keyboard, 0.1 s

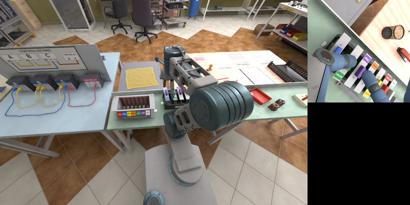R 106 468 536, 11 88 47, 99 -15 4, 19, tips 0 -18 156, 123 0 139, 0 20 155, -123 0 139. Base. Camera 738, 0 81 59, 100 0 0

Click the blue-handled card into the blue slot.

> a1 f13 w1 k1 j1 x17 thumb 0 8 -4 index -4 0 3 middle 0 -11 -7 ring 4 0 3
